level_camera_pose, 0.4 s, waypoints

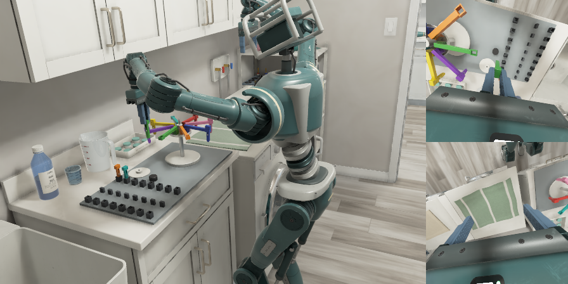R 150 262 1777, 0 100 0, -53 0 -85, 110. L -270 421 1291, 2 100 -1, -47 0 -88, 13. Base. Camera 680, -2 37 93, 100 6 0
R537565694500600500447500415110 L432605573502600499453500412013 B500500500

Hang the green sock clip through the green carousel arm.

L437605580504600501528500404000
